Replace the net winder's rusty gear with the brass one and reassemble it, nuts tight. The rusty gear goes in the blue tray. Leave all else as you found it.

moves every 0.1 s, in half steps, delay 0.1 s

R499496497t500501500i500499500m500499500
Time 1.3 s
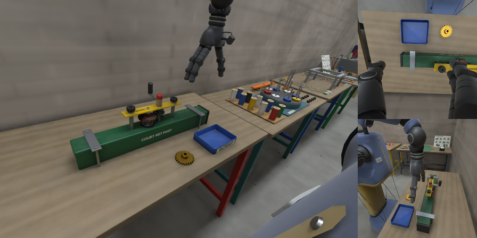C530 R536548424500600500420500440153t500408677i515590678m485590678e639438393

Rt500509500i500491500m500491500
R500494496t500512500i500488500m500488500
R500492496t500511499i500489499m500489499
Rt500508499i500490499m500490499
Rt500507500i500489500m500489500
Rt500506500i500488500m500488500
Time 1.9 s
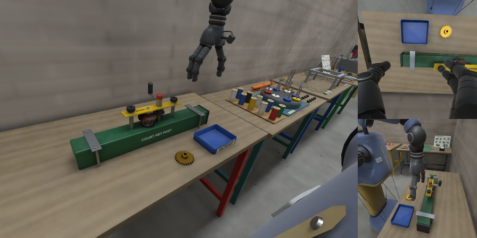C530 R536547424500600500420500440131t500422676i515575678m485575678e639437392

Rt500506500i500488500m500488500
Rt500507500i500488500m500488500
Rt500508500i500488500m500488500
R500494496t500508500i500488500m500488500
Rt500509500i500488500m500488500
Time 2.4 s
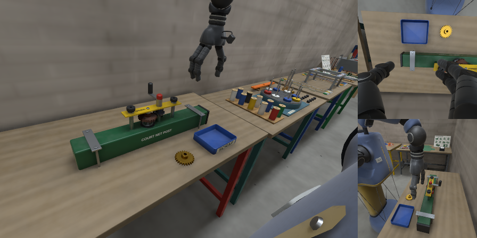C530 R536547424500600499420500440099t500434677i515555678m485555678e639437392

Rt500509500i500488500m500488500
Rt500510500i500488500m500488500
R500498496t500510500i500488500m500488500
Rt500510500i500488500m500488500
Rt500512500i500488500m500488500
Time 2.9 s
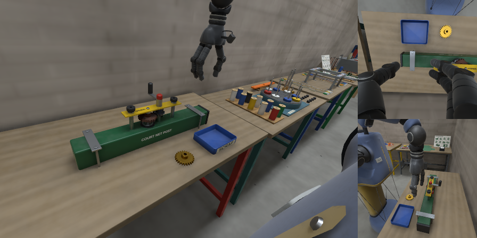C530 R536547424500600499420500440070t500447677i515539678m485539678e639437392

Rt500512500i500495500m500495500
Rt500512500i500495500m500495500
R499496497t500512500i500497500m500497500
Rt500505500i500499500m500499500
Rt500510497i500491498m500491498
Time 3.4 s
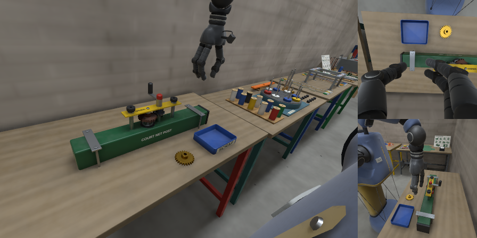C530 R536546424500600499420500440042t500464677i515528678m485528678e639437392

R502496496t500505500i500499500m500499500
R503494497t500510497i500493498m500493498
R505492498502502501500t500498501i500503501m500503501
R507490499t500499501
R509490499501502503500e518502494
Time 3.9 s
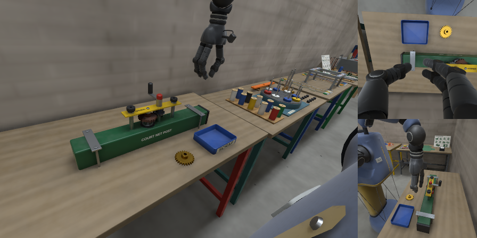C530 R536546424500600500420500440026t500475675i515523677m485523677e640437392

R511490500501502503500e518502493
R513488499501502503500e521502491
R513486499503502503500e524504490
R516484498503502503500e526504489
R518486499503502503500e527504487
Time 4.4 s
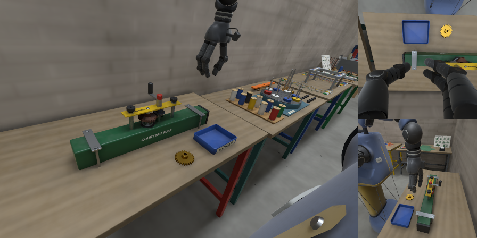C530 R540543425497600501419499442032t500472677i515526678m485526678e646437388

R518484499503504503500e530504486
R520482500502504505500e532506485
R520482500502504505500e535506484
R522482499502504505500e536508482
R522482499502504505500e536508482
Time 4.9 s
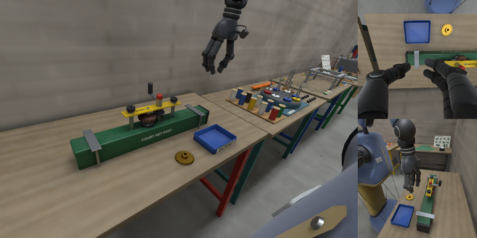C530 R544540426493600503417496444032t500472677i515526678m485526678e653437384

R525482497502504505500e539508479
R523482497502504505500e541510480
R525482497503504508500e543514479
R525480497503504508500e546516478
R526482496501504507500e543516479
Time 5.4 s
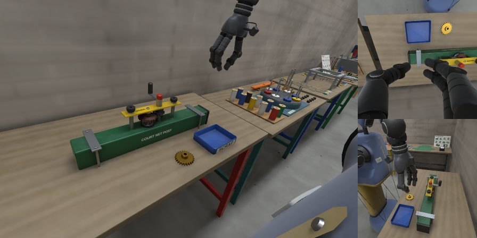C530 R551536426488599506415492447032t500472677i515526678m485526678e663439378

R525484493501504507500e543520479
R523484492503504508500e546520478
R523484492503504508500e547522476
R523484492502502510500e546526478
R524486490501502509500e548530479
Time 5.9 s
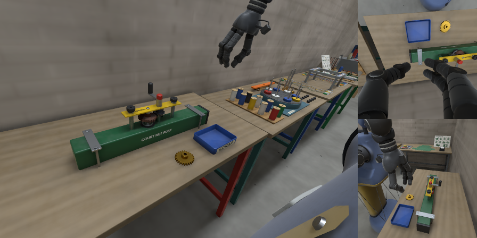C530 R557532425481598508414487450032t500472677i515526678m485526678e675443372

R522486490502502510500e546530478
R520488489502504510500e543532479
R517488490502502510500e545536480
R514488488500502511500e545538482
R514490486500502511500e544540484
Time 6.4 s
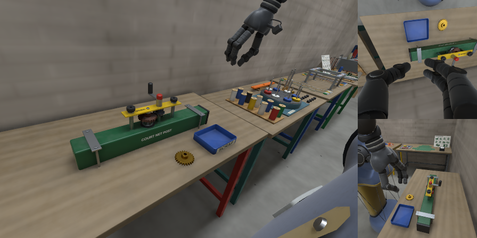C530 R563529423472595510415480452032t500472677i515526678m485526678e686450366

R512490486502500512500e544542484
R511492485502500512500e541544485
R508492486502500512500e538546486
R506492485502500512500e535548489
R504492484500500511500e534548491
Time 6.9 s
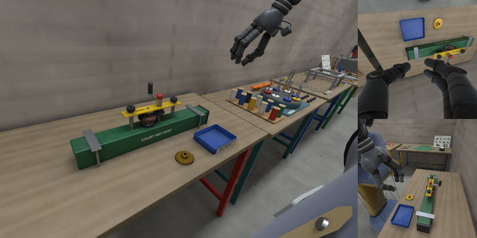C530 R566528421462592511417471452032t500472677i515526678m485526678e697459361

R503494484500500511500e534550492
R501494483502498512500e531554493
R497494481502498512500e528552495
R494494482502496512500e526550496
R494494482500496511500
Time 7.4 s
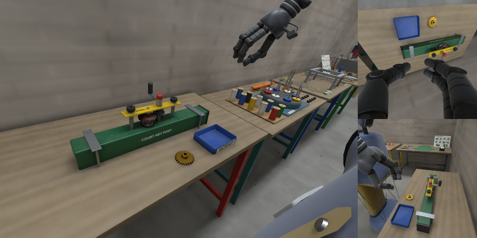C530 R566527417452587511421463451032t500472677i515526678m485526678e705471358

R493494482500496511500
R491494481502496510500e519550501
R488494482502496510500e518546499
R486492481501496509500e519546501
R486492481500496511500e513550505
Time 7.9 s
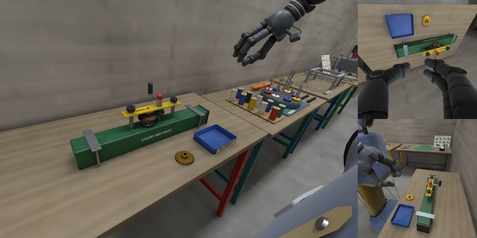C530 R564526413444582511427456448032t500472677i515526678m485526678e709482358

R486492481501496509500e513546505
R484492480502494510500
R483492480501494509500
R483490480501494509500e508542508
R483490480501494509500e506540507
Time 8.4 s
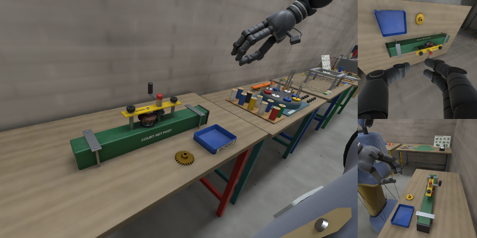C530 R560524409436577508433450445032t500472677i515526678m485526678e712492360

R482490481501494507500e505536509
R482492481501494507500e505530504
R482492481501496507500e504526502
R483490480501496507500e502524501
R482490481502494505500e504518502
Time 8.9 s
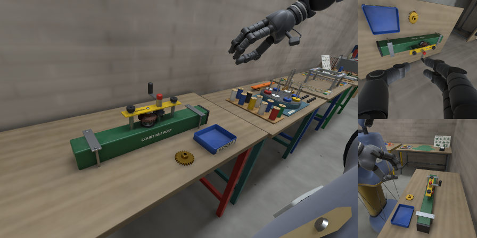C530 R556523404431572506439446441032t500472677i515526678m485526678e712501364

R484490482502494505500e503516499
R484490482502494505500e505516498
R484490482502494505500e504510495
R485490485500496504500e504506495
R485492485500496504500e505506493
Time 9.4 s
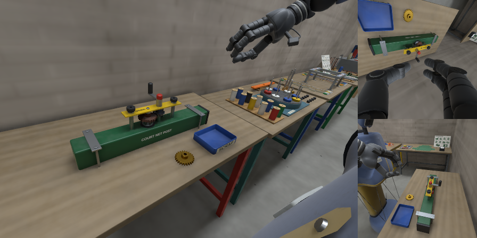C530 R552521400427568504445445437032t500472677i515526678m485526678e711507368

R486492486501496503500e507504494
R488492486501496503500e506500492
R490492487501496503500e506500490
R489492489e508500490
R491494490501498503500e507500488
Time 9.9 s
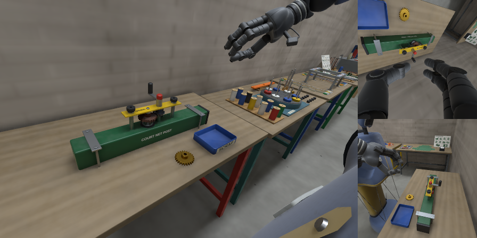C530 R549520397425566502449443435032t500472677i515526678m485526678e710511370

R491494490501498503500e506494485
R492492492e511490483
R494496493e508492486
Re508494486
R498496495500498500500
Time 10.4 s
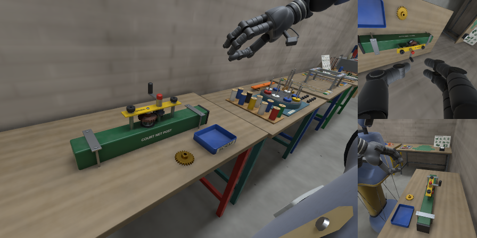C530 R547519396424565501451443434032t500472677i515526678m485526678e709512372

hold
hold
hold
hold
R496498498
hold
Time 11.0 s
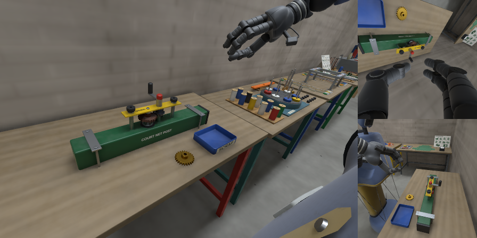C530 R547519396424565500451443434032t500472677i515526678m485526678e709512372

R494498498
R494498500497500501500e506498490
R492500499e505502493
R489500500497498501500e503502497
R487502499496498500500e502502501
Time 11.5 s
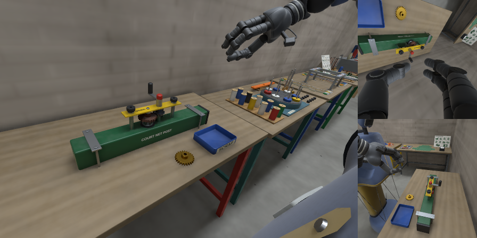C530 R546519396423564499452442435032t500472677i515526678m485526678e708514373

R485502500495498502500e502506501
R484502502495498502500
R482504501495496502500
R480506500494496500500
R478506500494496500500
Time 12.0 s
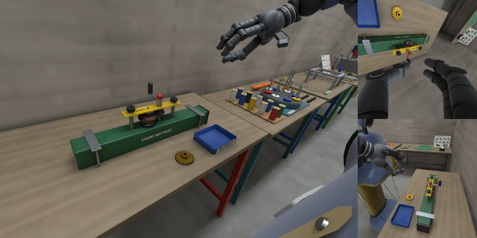C530 R542521397422563494455438436032t500472677i515526678m485526678e705517378

R476506501493496501500
R474506500493496501500
R470506498492496499500
R468508499492494499500e473512528
R464510498492494499500e477504523
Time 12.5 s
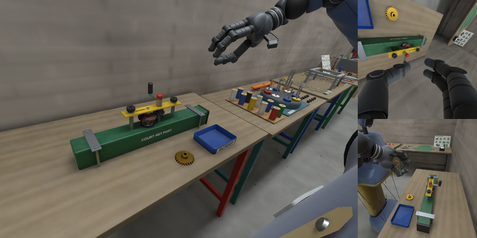C530 R536524398423562486457433439032t500472677i515526678m485526678e697522387

R465508496493494497500e476500527
R462508493493494497500e468502530
R457508493493492497500e460502533
R455510494493492495500e459498537
R456510492494494493500e460496539
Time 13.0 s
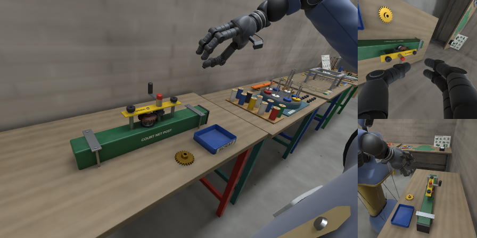C530 R526527397425563477459430442032t500472677i515526678m485526678e687523397

R454508490494492493500e454492537
R453510487494492493500e455490535
R453510487497492492500e454488537
R454510485498492490500e449480535
R453510487498492490500e447476532
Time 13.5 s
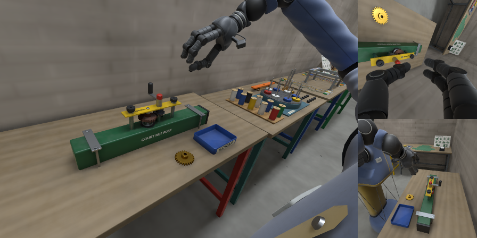C530 R514531395432566469459430442032t500472677i515526678m485526678e673521409

R454510485498494488500e447474532
R455512483498494488500e445468527
R457510484499494487500e445464527
R458510487502494486500e442458525
R460512487502494486500e439458522
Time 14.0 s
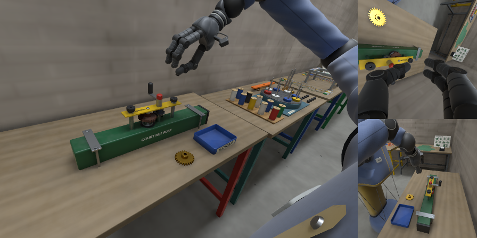C530 R503534392442572463455433441032t500472677i515526678m485526678e657512418

R462512488503496484500e447452519
R464510487504496484500e444446514
R468508489507496483500e445444512
R471510492507498483500e445444507
R472510495507498483500e446440504
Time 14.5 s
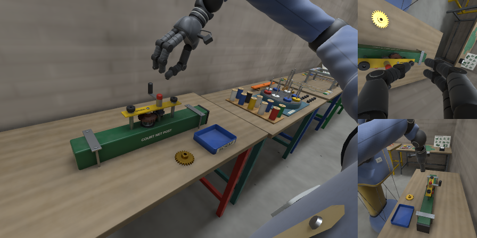C530 R494538389455581463448442437032t500472677i515526678m485526678e641498423

R476508496507500483500e452438500
R479506498510500482500e451438497
R484506502510502482500e453438493
R485504505510502482500e454436490
R488502508511502485500e458438487
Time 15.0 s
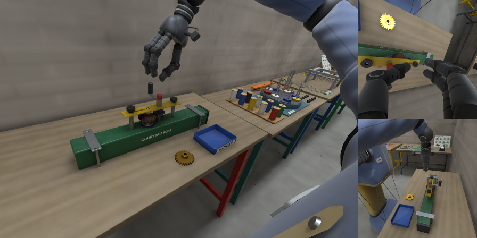C530 R488541390468589469440455434032t500472677i515526678m485526678e626482422

R492502510511502485500e461440484
R493500512511504485500e462438482
R495498513512506486500e463442480
R498494514512506486500e466442477
R500494515512506486500e469444476
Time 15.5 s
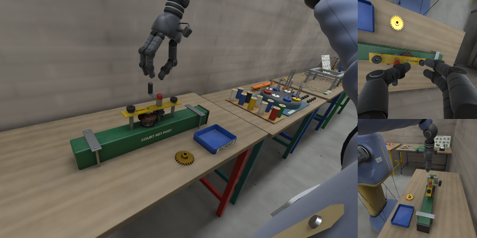C530 R487542394479595478433470432032t500472677i515526678m485526678e616465418

R502492516512506488500e471446475
R504492517512506488500e473452476
R506490518511506489500e476454475
R504488517511506489500e476456475
R505486515511506489500e478460475
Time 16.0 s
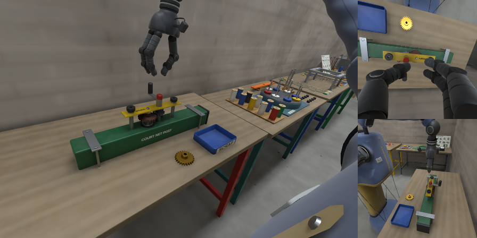C530 R488541400489599488427484434032t500472677i515526678m485526678e608451411

R505488515510504491500e481464477
R506488516508504492500e485468479
R507486514508506492500e486472481
R506488511507506494500e488476482
R505490509507504494500e489478485
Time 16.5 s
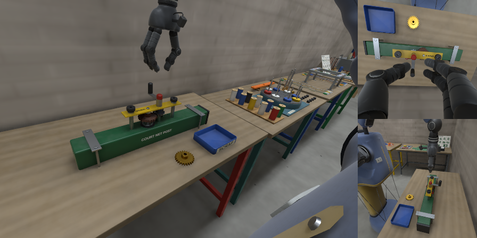C530 R490538405496600495423494436032t500472677i515526678m485526678e604441405

R506490507506502496500e490482487
R504490506506502496500e493488491
R503492503e494492493
R502494501503502499500
hold
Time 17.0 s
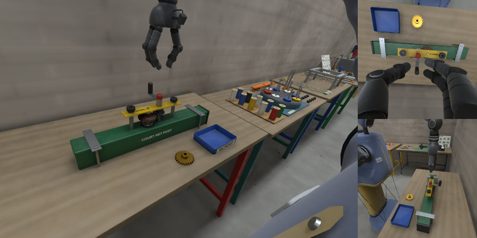C530 R491537408499600499422499438032t500472677i515526678m485526678e602436401

hold
R499500497501500498500
R497512497e492492492
R497526497e492486488
R499534497e494498500
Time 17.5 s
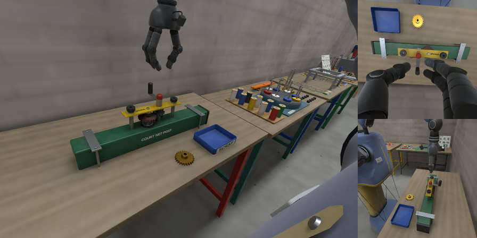C530 R491539408500600500421500438032t500472677i515526678m485526678e601435400

R499538497e493512512
R498536499e493520517
R498526499
R499512497500500500500
R500502496
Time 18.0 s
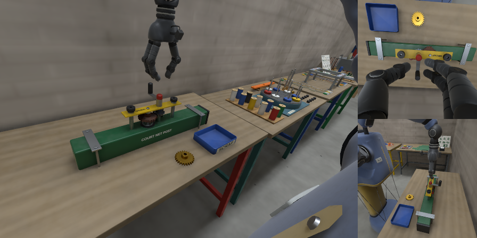C530 R491548408500600500421500438032t500472677i515526678m485526678e599436401

hold
hold
R497516497
R498536495
R498544495
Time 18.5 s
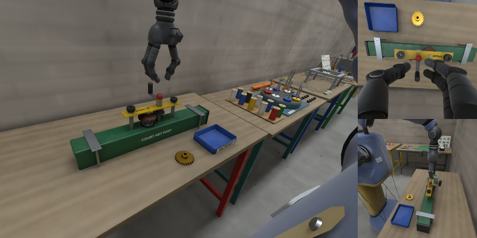C530 R491550408500600500421500438032t500472677i515526678m485526678e598437402

R500540496
R500536496e492518514
R500534496
R500532496
R499530497t500504500i500496500m500496500
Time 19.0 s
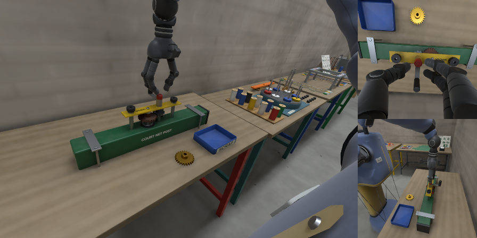C530 R490561407501600500421500438032t500472677i515526678m485526678e596442406

R499528497t500505500i500495500m500495500
R499522497t500505500i500495500m500495500
R500512496t500505500i500495500m500495500
Rt500505500i500495500m500495500
Rt500505500i500495500m500495500
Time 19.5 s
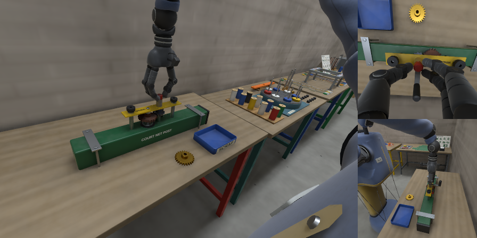C530 R490567407500600500421500438020t500479677i515520678m485520678e595446409

Rt500505500i500495500m500495500
Rt500501500i500499500m500499500
Rt500513494i500490496m500490496
Rt500525487i500481491m500481491
Rt500533482i500474488m500474488
Rt500531483
hold
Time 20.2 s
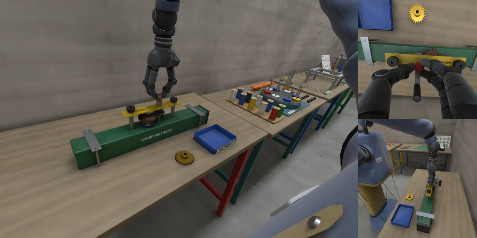C530 R490568407500600500421500438010t500483675i515516677m485516677e595446409

hold
hold
R499494497
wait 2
R499490497
R501486498
R499482497
R500486496
R500488496e498494495
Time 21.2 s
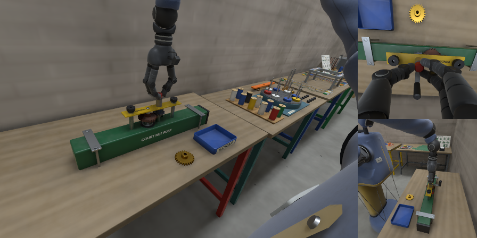C530 R490566407500600500421500438010t500484675i515516677m485516677e595445408

R501486498
R501470498500498500500
R504456500500492500500
R522454516501464498500
R544464534501436498500e545480482
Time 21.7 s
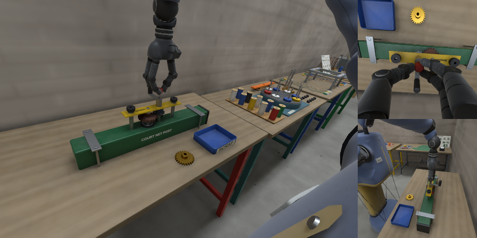C530 R491560408500600500423500436010t500484675i515516677m485516677e597442406

R564484549500424500500e560490486
R574500557500422500500e566502493
R578514561501422498500e563510500
R576524562503420499500e558514501
R568542555503418499500e556542521
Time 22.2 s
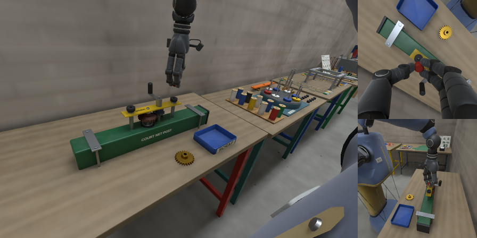C530 R507557421500600499477499403010t500484675i515516677m485516677e612440403

R556568543503416499500e544562536
R538590529501416498500e520556535
R517600511501416498500e497542529
R504592500503436499500e492552536
R500580496502468501500e503578545
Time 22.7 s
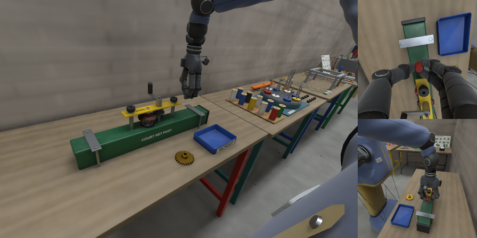C530 R520577431501600499550499413010t500484675i515516677m485516677e620451409

R501562498e512586544
R503546499t500528485i500476489m500477489e513578536
R499526497t500514494i500488495m500488495e507554525
R500514496t500499500i500500501m500500501
Rt500498500i500502500m500501500
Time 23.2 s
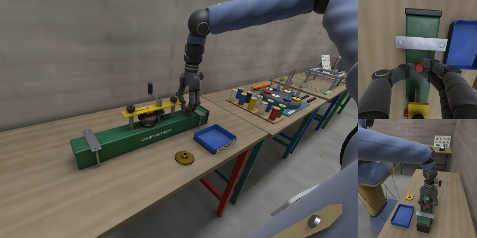C530 R520592432500600500562500421010t500484675i515516677m485516677e621468418

Rt500498500i500503500m500503500
R499498497t500498499i500503499m500504499
Rt500493500i500508500m500508500
Rt500491501i500508500m500509500
Rt500494501i500506500m500506500
